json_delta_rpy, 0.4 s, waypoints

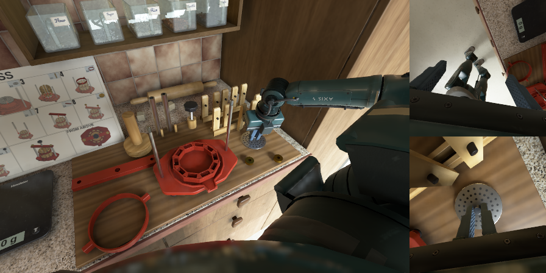R 365 -485 938, 20 -9 -98, -48 -88 -2, 13. L 282 281 1244, 0 0 -100, 65 -76 0, 110. Base. Head -38 45. Camera 94 -50 1410, 56 -44 -70, -61 -79 0

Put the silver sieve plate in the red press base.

{"right": {"position": {"x": 0.0, "y": 0.0, "z": 25.0}, "rotation": {"roll": 0.0, "pitch": 0.4, "yaw": -0.4}, "grip": 0.00}, "left": {"position": {"x": 0.3, "y": -0.6, "z": -0.3}, "rotation": {"roll": 0.0, "pitch": 0.2, "yaw": -0.2}}, "base": {"forward": 0.7, "left": -0.1, "turn_left": 0.0}}
